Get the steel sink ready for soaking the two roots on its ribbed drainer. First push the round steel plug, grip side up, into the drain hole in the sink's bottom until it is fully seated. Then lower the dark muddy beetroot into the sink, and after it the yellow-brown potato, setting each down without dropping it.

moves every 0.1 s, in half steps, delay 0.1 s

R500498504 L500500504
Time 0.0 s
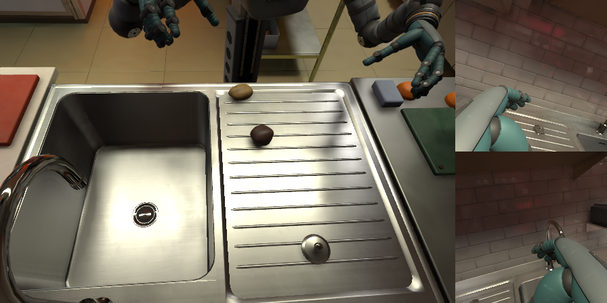C557 R489563355553562443449469420096t515488623i521606624m504606625r487607622l472604602e441598412 L586586359425545452461529588096t515512623i521394624m504394625r487393622l472396602e621623447

Rm500498500
Ri498500500m500481499r500489501l500498501
Ri496500500m500456485r500458494l502476507 L502498502
Ri495500500m502445462r502437467l506446496
Rm502459456r503450448l507439468
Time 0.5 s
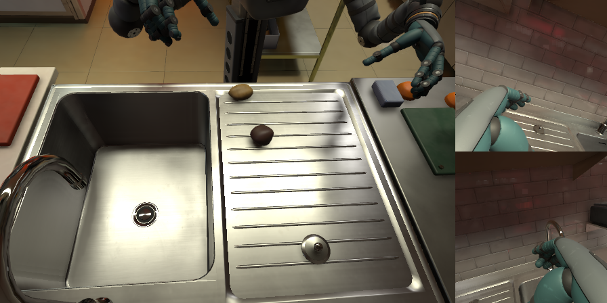C557 R489563355553562443449469420086t515488623i518605624m504572617r487577620l473589608e441598412 L586586359425545452461529588096t515512623i521394624m504394625r487393622l472396602e621623447

Ri498500500m502483469r502477457l505462455
Rl501489465
Rm500499494l500500486
R502500502i500499500m500500496r500501495l500501494
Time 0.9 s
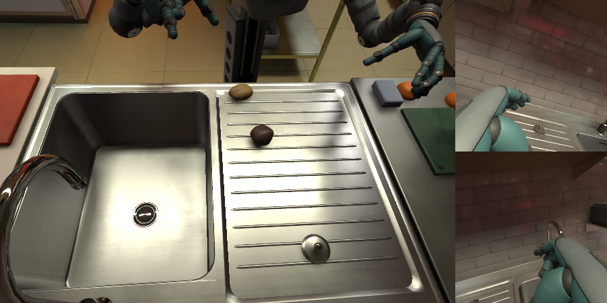C557 R489563355553562443449469420072t515488623i516605624m506544578r490539571l478538564e441598412 L586586359425545452461529588096t515512623i521394624m504394625r487393622l472396602e621623447

R505508495t500506501i500494501m500500497
R512518484t500511501i500489501
R520534467t500512501i500486501
R528550452t500513500i500486500
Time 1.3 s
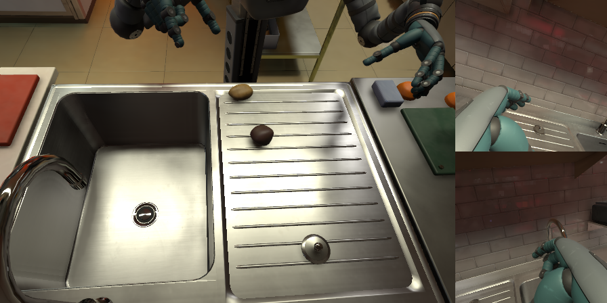C557 R490566352553562443449469420059t515496624i516596625m506544575r490540566l478539560e441599413 L586586359425545452461529588096t515512623i521394624m504394625r487393622l472396602e621623447

R535558443t500513500i500487500
R539562441t500513500i500487500
R541562441t500513500i500487500
R543562440502500500500t500511500i500488500
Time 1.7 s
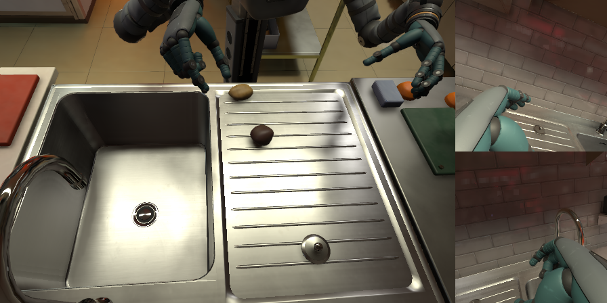C557 R498580339553563443449469419035t515512624i516579625m506544575r490540566l478539560e442603414 L586586359425545452461529588096t515512623i521394624m504394625r487393622l472396602e621623447

R543562442504498500500t500509500i500495500
R543560442506498499500t500504500
R545560442510498501500t500506499i500491498m500500499r500500499l501500499
R548560444512498501500t500501500i499498500
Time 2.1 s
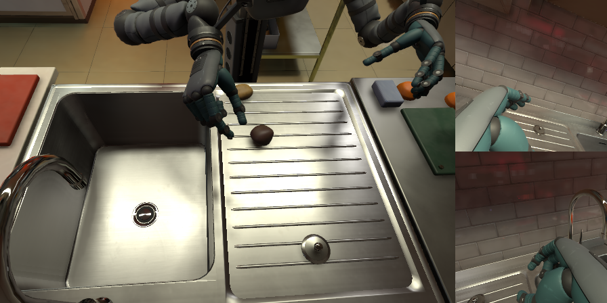C557 R508594325554565447451473417021t515521624i516571625m506544575r490540566l478539560e444601408 L586586359425545452461529588096t515512623i521394624m504394625r487393622l472396602e621623447

R552560445512496501500t500504500i500497500
R554558447512496501500t501515497i502488497m500500498r500500498l500500498
R556556447512496501500t500501500i500501500m500500501r500500501l500500501
R558558447512496501500r500500501l500500501
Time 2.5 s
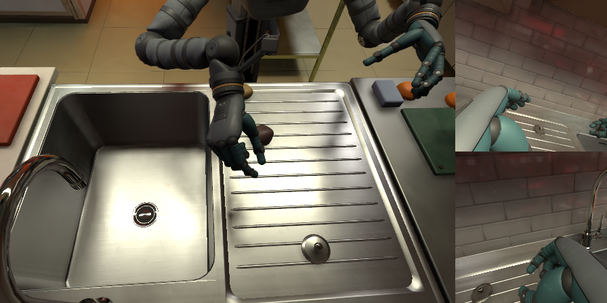C557 R519608313555571455453481414006t516531623i517561624m506544573r490540565l479539558e457608398 L586586359425545452461529588096t515512623i521394624m504394625r487393622l472396602e621623447

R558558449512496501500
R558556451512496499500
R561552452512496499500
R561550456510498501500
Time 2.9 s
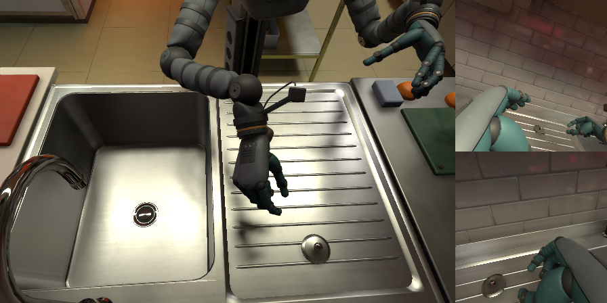C557 R532622302556575464456490411016t515525624i516569625m506544575r490540566l479539560e473612391 L586586359425545452461529588096t515512623i521394624m504394625r487393622l472396602e621623447

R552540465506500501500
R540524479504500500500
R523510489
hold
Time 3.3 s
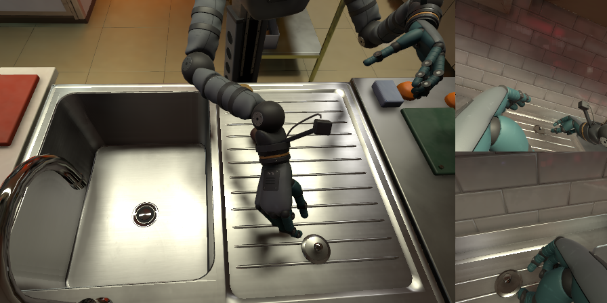C557 R543630295556576469457495410017t515525624i516569625m506544575r490540566l479539560e486612386 L586586359425545452461529588096t515512623i521394624m504394625r487393622l472396602e621623447

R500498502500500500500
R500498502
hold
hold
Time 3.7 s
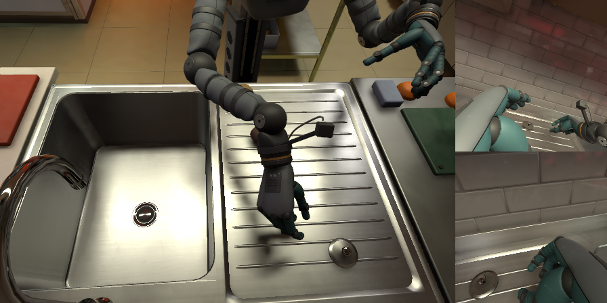C557 R543630294556577469457495410017t515525624i516569625m506544575r490540566l479539560e488611386 L586586359425545452461529588096t515512623i521394624m504394625r487393622l472396602e621623447

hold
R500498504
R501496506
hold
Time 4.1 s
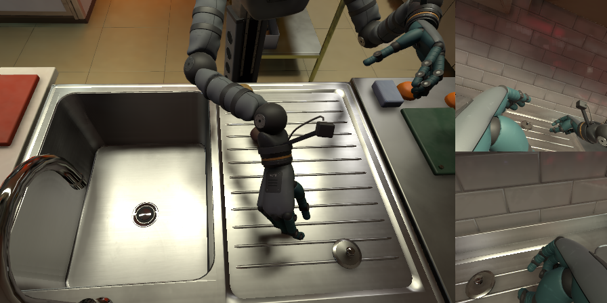C557 R543630295556577469457495410017t515525624i516569625m506544575r490540566l479539560e488611386 L586586359425545452461529588096t515512623i521394624m504394625r487393622l472396602e621623447

hold
R502500502
R518502500498502496500
R538504497495504493500
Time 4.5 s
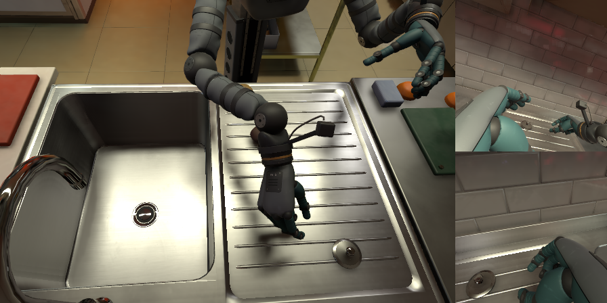C557 R544630295557576469457495410017t515525624i516569625m506544575r490540566l479539560e488611386 L586586359425545452461529588096t515512623i521394624m504394625r487393622l472396602e621623447

R556512495495508489500
R565516490492512485500
R567522484492510487500
R562524478495506493500
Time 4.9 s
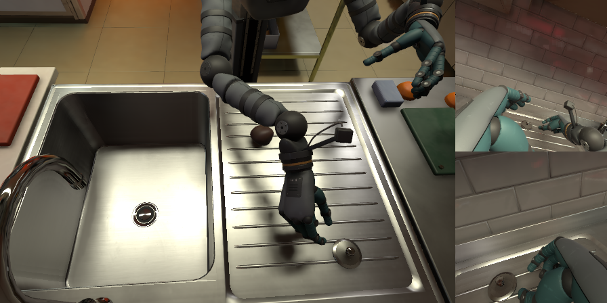C557 R557633292561569461451495413017t515525624i516569625m506544575r490540566l479539560e497613386 L586586359425545452461529588096t515512623i521394624m504394625r487393622l472396602e621623447

R553524475498504496500
R543524477t500503500i500499500
R530518482
R517510490t501513497i501489497m500500498r500500498l500500498
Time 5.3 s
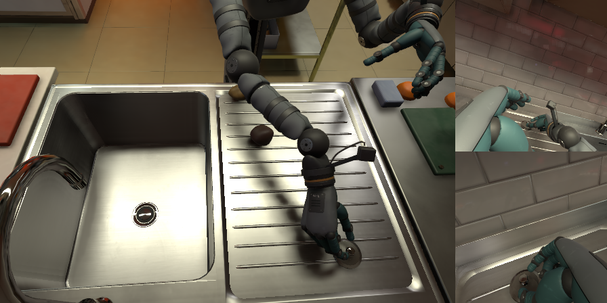C557 R568639286562567459449495414015t515526624i516568625m506544575r490540566l479539560e513608385 L586586359425545452461529588096t515512623i521394624m504394625r487393622l472396602e621623447

R506504497t500501500i500497500m500500499r501500500l501500500
Rt500507499i500494499m500500499r500500499l500500499
Rt501513496i501488496m500500497r500500497l500500498
Rt501515496i502487496l501500497
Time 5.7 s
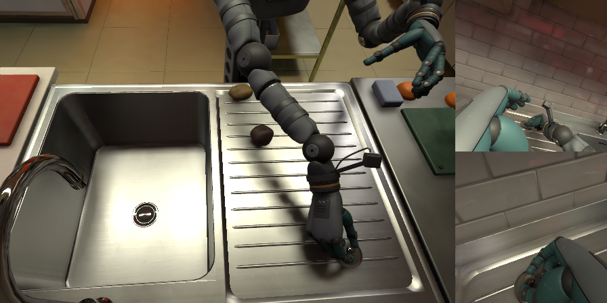C557 R570640284562567459449495414006t515532623i516563624m506544573r490540565l479539559e519602384 L586586359424545452461529588096t515512623i521394624m504394625r487393622l472396602e621623447

Rt501510497i502491497m500500497r500500497
Rt500506499i501494499m500500497r500500497l501501498
Rt501509497i501491497m500500497l500500498
Rt501510497i501489497m500500497r500500497l500500498
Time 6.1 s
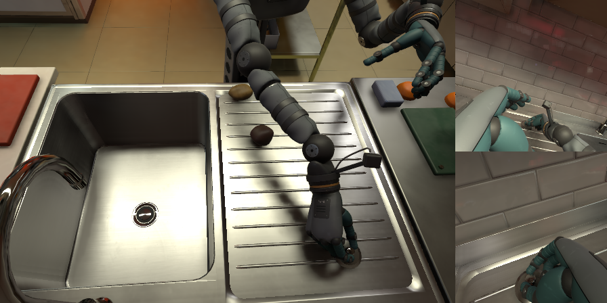C557 R570640284562567459449495414004t515534623i516562624m506544569r490540561l479540555e519602384 L586586359424545452461529588096t515512623i521394624m504394625r487393622l472396602e621623447

Rt501512496i501488496m500500497r500500497l500500498
Rt501511497m500500497l500501498
Rm500500497r500501498l500501498
Rm500501498
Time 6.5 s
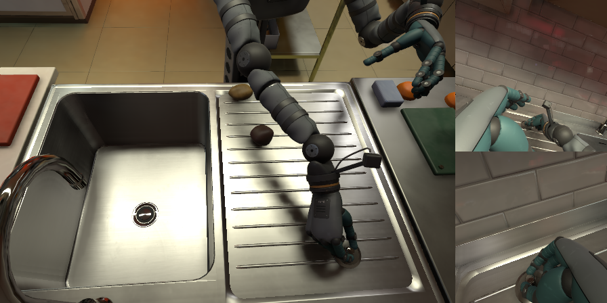C557 R570640284562567459449495414004t515534623i516562624m506544565r490540558l479540553e519602384 L586586359424545452461529588096t515512623i521394624m504394625r487393622l472396602e621623447

hold
Rt501512496i502488496m500501499r499501499l500501499
R495494507
R491478507
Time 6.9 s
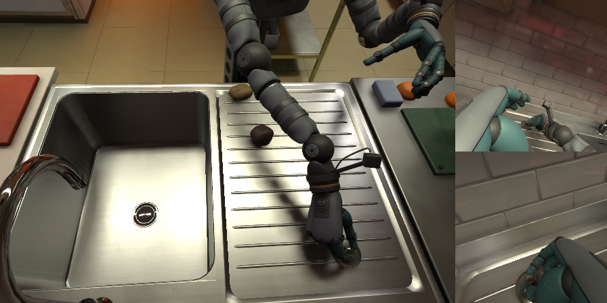C557 R570640284562567459449495414004t515534623i516562624m506545563r490541557l478541551e519602384 L586586359424545452461529588096t515512623i521394624m504394625r487393622l472396602e621623447

R483460510r500502499
R464448516502504502500e451520496
R444442523504508502500e439520495
R427446529506512503500e439518499
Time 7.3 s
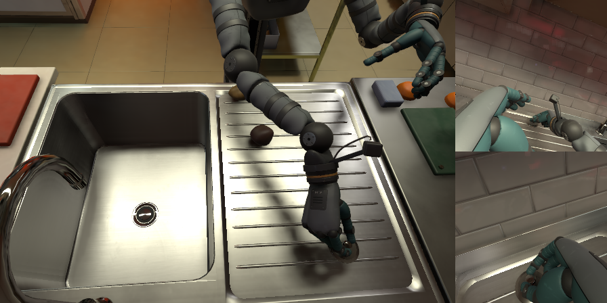C557 R564631286560568458447495416004t515534623i516562624m506545563r490543556l478541551e512606384 L586586359424545452461529588096t515512623i521394624m504394625r487393622l472396602e621624447

R413456531509518505500e442514503
R407468531511522507500e448508502
R405476534511524507500
R403482534511526507500
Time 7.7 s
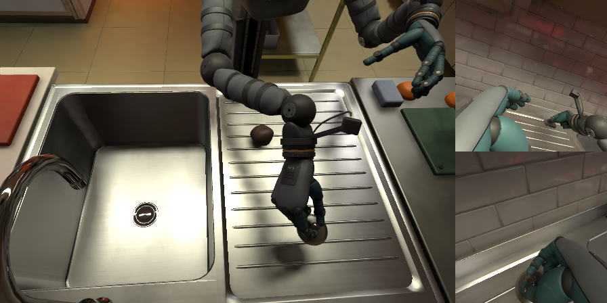C557 R545623292551573455435498424004t515534623i516562624m506545563r490543556l478541551e498610384 L586586359424545452461529588096t515512623i521394624m504394625r487393622l472396602e621623447

R401488532513526508500
R401494532515528508500
R403500532515530508500
R403504532515530508500
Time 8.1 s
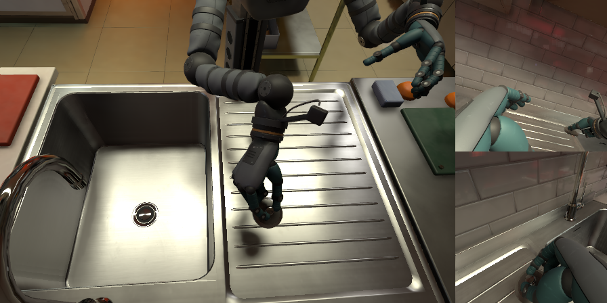C557 R523621299537580453421501438004t515534623i516562624m506545563r490543556l478541551e488612386 L586586359424545452461529588096t515512623i521394624m504394625r487393622l472396602e621623447

R403508532515530508500e463494507
R403512532513530508500
R403516532513530510500
R405520532515530508500
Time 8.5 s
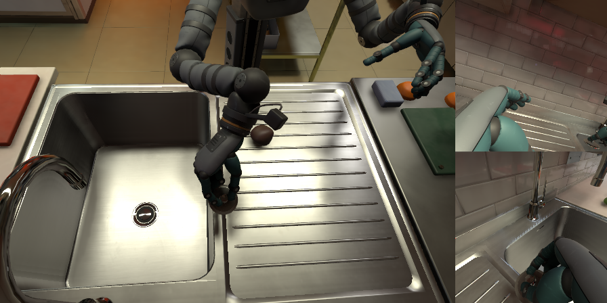C557 R501624306522587455409501458004t515534623i516562624m506545563r490543556l478541551e479611388 L586586359424545452461529588096t515512623i521394624m504394625r487393622l472396602e621623447

R409524531513528508500
R409530531513526508500
R411534531513526508500
R413540531511524507500e468500518
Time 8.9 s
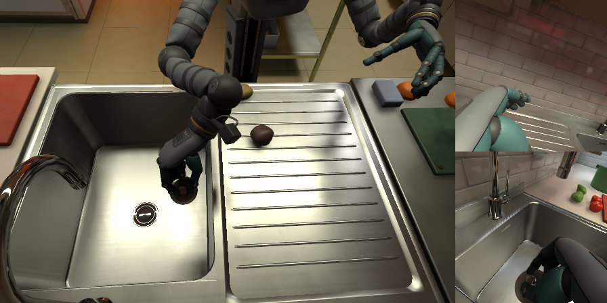C557 R480630312507592461403499478004t515534623i516562624m506545563r490543556l478541551e471612391 L586586359425545452461529588096t515512623i521394624m504394625r487393622l472396602e621623447

R415546528511522507500e466500520
R419552528509518505500
R423558528506512503500
R428566525502506504500
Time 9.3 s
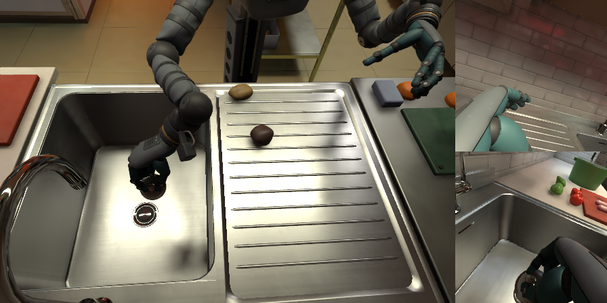C557 R461641318498595468400496492004t515534623i516562624m506545563r490543556l478541551e464612397 L586586359425545452461529588096t515512623i521394624m504394625r487393622l472396602e621624447

R434572524
R444580521500502500500
R452586518
R465590514
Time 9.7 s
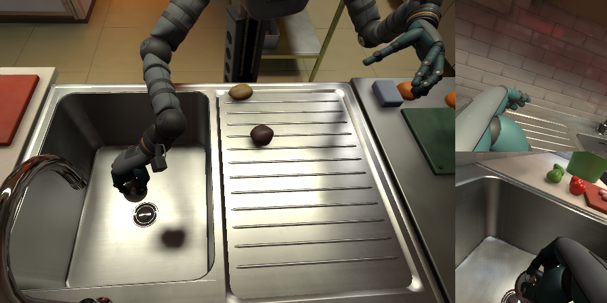C557 R446659323497595469400495495004t515534623i516562624m506545563r490543556l478541551e457616405 L586586359425545452461529588096t515512623i521394624m504394625r487393622l472396602e621624447

R477590511
R489572507
R497550506
R500526504
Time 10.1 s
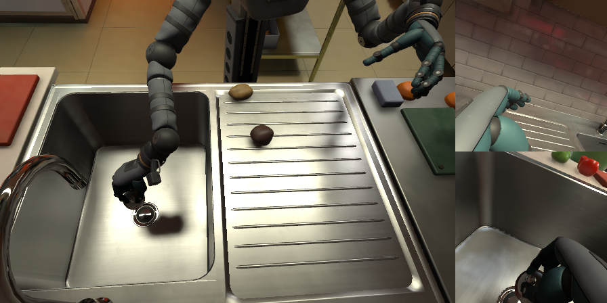C557 R442677324497595469400495495004t515534623i516562624m506545563r490543556l478541551e460620407 L586586359425545452461529588096t515512623i521394624m504394625r487393622l472396602e621624447

hold
hold
R500496502
R500498502
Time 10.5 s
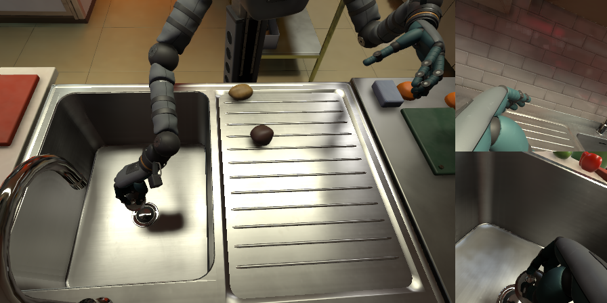C557 R442679324497595469400495495004t515534623i516562624m506545563r490543556l478541551e461621407 L586586359425545452461529588096t515512623i521394624m504394625r487393622l472396602e621624447

R504510500
R510528497
R511548495
R511562495
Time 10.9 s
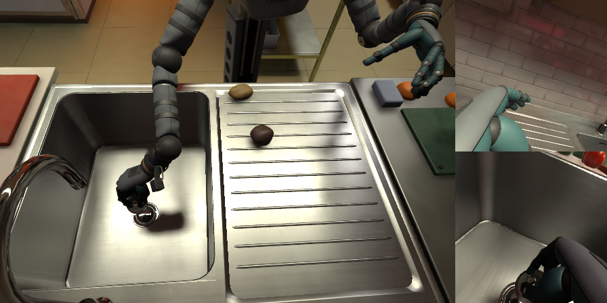C557 R443684323497595469400495495004t515534623i516562624m506545563r490543556l478541551e464622406 L586586359425545452461529588096t515512623i521394624m504394625r487393622l472396602e621624447

R509562495
R506552499
R502536504
R501522508
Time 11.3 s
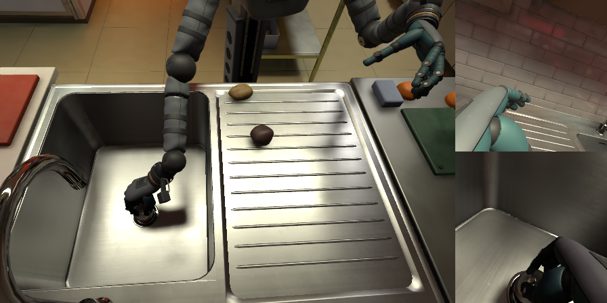C557 R444697322497595469400495494004t515534623i516562624m506545563r490543556l478541551e474623400 L586586359425545452461529588096t515512623i521394624m504394625r487393622l472396602e621624447

R501514512
R502514516
R500514516
R500512514
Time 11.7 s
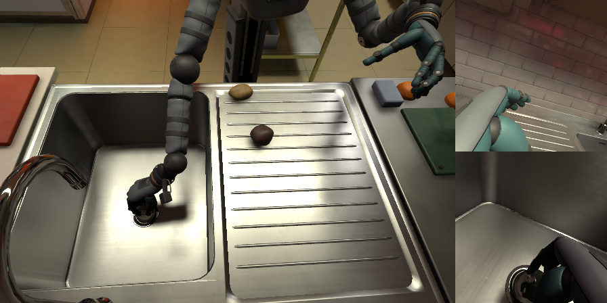C557 R444701324497595469400495495004t515535623i516562624m506545563r490543556l478541551e476624399 L586586359425545452461529588096t515512623i521394624m504394625r487393622l472396602e621624447

R499508510
Rt501508498i501492498
Rt501503500i500497500
hold
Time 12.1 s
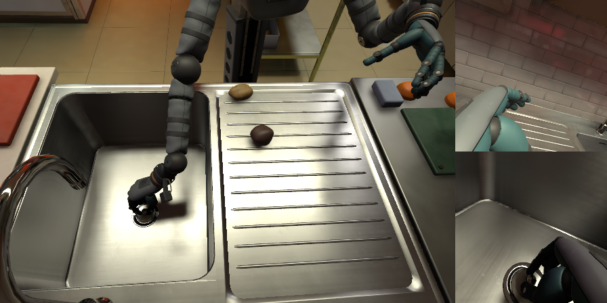C557 R444703325497595469400495495004t515535623i516561624m506545563r490543556l478541551e477624399 L586586359425545452461529588096t515512623i521394624m504394625r487393622l472396602e621624447

Rt501505499i501495499m500500501r500500501
Rt500504499i501496499
R502500504t500505499i501495499l500500501
hold
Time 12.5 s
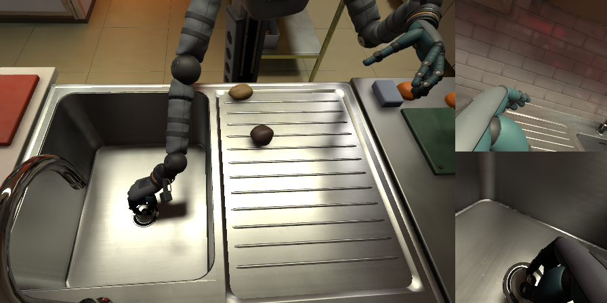C557 R444703325497595469400495495004t516534624i516561625m506545563r490543557l478541551e477624399 L586586359425545452461529588096t515512623i521394624m504394625r487393622l472396602e621624447

R502500504t500506498i501494498
Rt500507498i501492498
Rt500509497i501491497r500500499l501500499
Rt500510497i501490497m500500499
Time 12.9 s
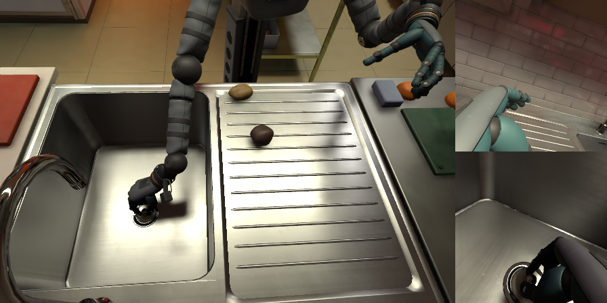C557 R444703325497595469400495495003t516535624i516561625m506545564r490543557l478541552e478624399 L586586359425545452461529588096t515512623i521394624m504394625r487393622l472396602e621624447

Rt500511496i501488496
Rt501513496i502487496
R500500504
hold
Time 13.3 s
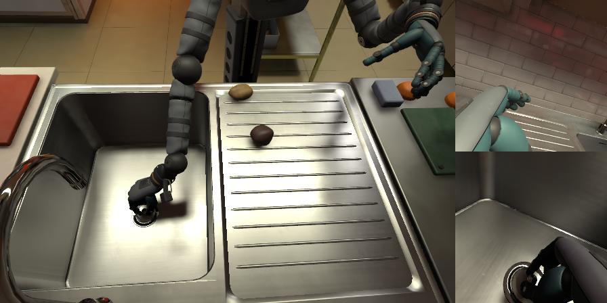C557 R444703325497595469400495495002t516536624i516560625m507545563r490543556l479541551e478624399 L586586359425545452461529588096t515512623i521394624m504394625r487393622l472396602e621624447

R501500506
R500498504t500507498i501493498
hold
R502496502t499495503i499505503m500499512r500497510l500498509
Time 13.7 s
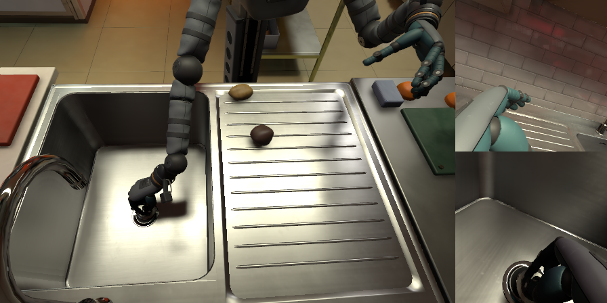C557 R444704325497595469400495495000t516542622i517553623m507545563r490543556l479541551e478624399 L586586359425545452461529588096t515512623i521394624m504394625r487393622l472396602e621624447

Rt499498502i499502502
Rt499500502i499500502
Rt499494500i499504500
R500494504t500487500i499510500
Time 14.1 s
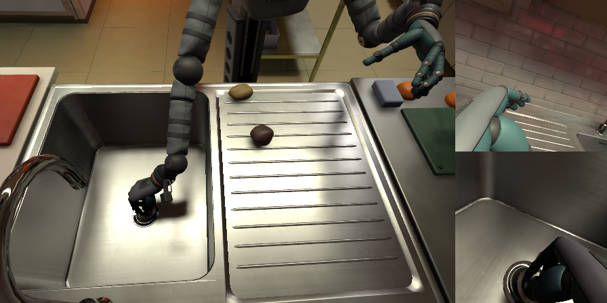C557 R444704325497595469400495495000t515540625i516556626m507544574r490540566l478539560e478624398 L586586359425545452461529588096t515512623i521394624m504394625r487393622l472396602e621624447

R500492504t500482500i499513500
R500490504t500488500i499510500
R502490504t500495500
R501490506
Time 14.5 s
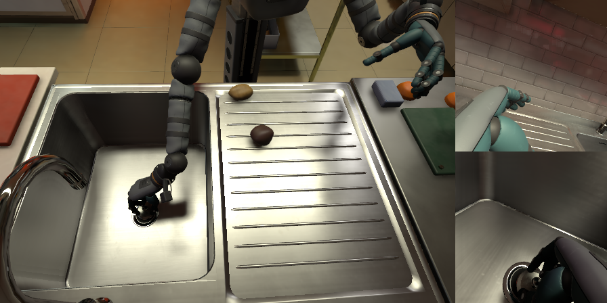C557 R444703325497595469400495495017t515524624i515568626m507544575r490540566l478539560e477624399 L586586359425545452461529588096t515512623i521394624m504394625r487393622l472396602e621624447

R501490508502500500500i500501500
R499492510504500500500
R500496514506498501500
R502496516506498501500
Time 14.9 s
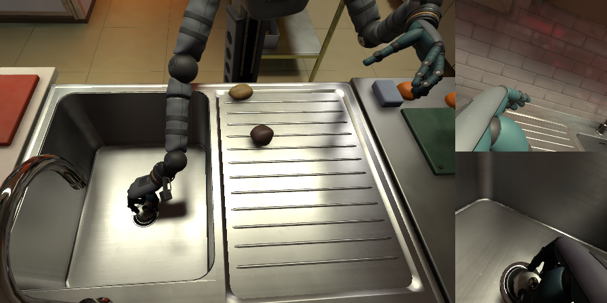C557 R444702327497596471400495494018t515524624i515569625m507544575r490540566l478539560e475625401 L586586359425545452461529588096t515512623i521394624m504394625r487393622l472396602e621624447

R502496514t500502500i500498500
R499498510502500500500t500505499i500495499m500500499r500500499l501500499
R499498508502500500500t500502500i500498500r500501500l501500500
Rt500504499i500496499r500500499
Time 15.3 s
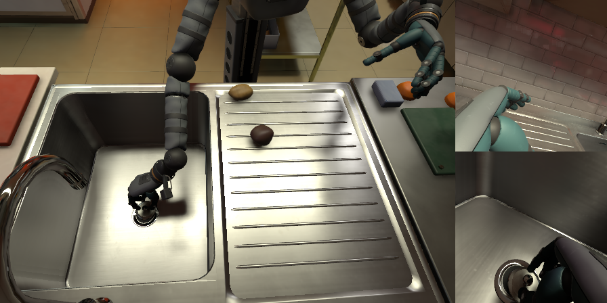C557 R444702329497596474400495494014t515527624i515566625m507544574r490540566l479539559e473626403 L586586359425545452461529588096t515512623i521394624m504394625r487393622l472396602e621624447

Rt500499500i500501500m500500501r500500501
hold
hold
R502500502t500501501i500499501
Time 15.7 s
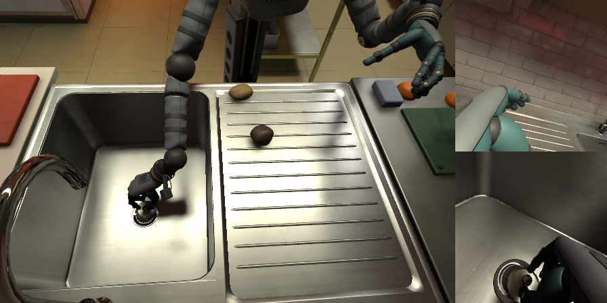C557 R444702329497597474400495493014t515527624i515567625m507544575r490540566l479539560e473626404 L586586359425545452461529588096t515512623i521394624m504394625r487393622l472396602e621624447

R502502502t500504500i500497500
Ri500496500
R502498502t500505500i500495500
Ri500496500
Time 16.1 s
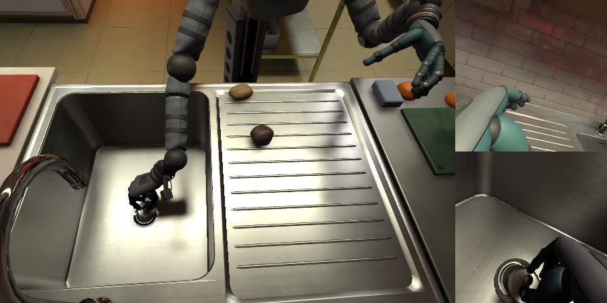C557 R444703329497597474400495493009t515530624i515564625m507544575r490540566l479539560e473626403 L586586359425545452461529588096t515512623i521394624m504394625r487393622l472396602e621624447

Rt500503500i501495500
Rt500502499i500497499m500500499r500500499
Rt500506498i501493498m500500497r500500497l500500498
hold
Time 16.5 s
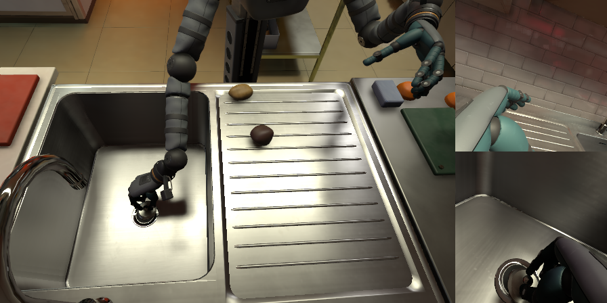C557 R444702329497597474400495493007t515531624i515562626m507544574r490540566l479539560e474626403 L586586359425545452461529588096t515512623i521394624m504394625r487393622l472396602e621624447

R500494500t500508498i501493498m500500497r500500497l500500497
R500492498m500500497r500500497
R499492494t501508498i501493498m500500497r500500497l500500498
R501494490m500500497r500500497l500500498
